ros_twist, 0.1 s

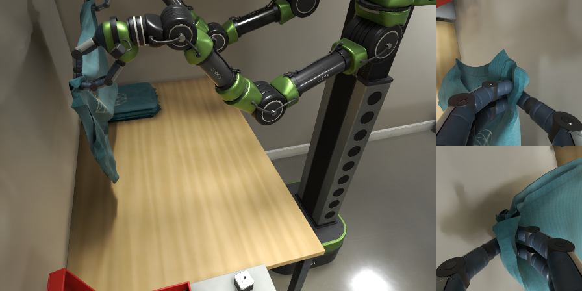R 887 -282 1393, 75 8 -65, -64 31 -70, 2, tips 0 -11 145, 12 8 147, -12 9 146. L 885 303 1393, 75 8 -65, 66 -18 73, 0, tips 0 12 146, 12 -4 146, -12 -5 146. Base. Camera 778 963 1716, -22 -74 -64, -96 28 1

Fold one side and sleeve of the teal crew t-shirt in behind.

right_twist: {linear: {x: 0.033, y: -0.006, z: 0.014}, angular: {x: 0.00, y: 0.00, z: 0.00}}
right_gripper: {position: 0.000}
right_thumb: {thumb_x: 0.000, thumb_y: 0.000, thumb_z: 0.000}
right_index: {index_x: 0.000, index_y: 0.000, index_z: 0.000}
right_middle: {middle_x: 0.000, middle_y: 0.000, middle_z: 0.000}
left_twist: {linear: {x: 0.036, y: -0.005, z: 0.009}, angular: {x: 0.00, y: 0.00, z: 0.00}}
left_gripper: {position: 0.000}
left_thumb: {thumb_x: 0.000, thumb_y: 0.000, thumb_z: 0.000}
left_index: {index_x: 0.000, index_y: 0.000, index_z: 0.000}
left_middle: {middle_x: 0.000, middle_y: 0.000, middle_z: 0.000}
cmd_vel: {linear: {x: 0.000, y: 0.000}, angular: {z: 0.00}}
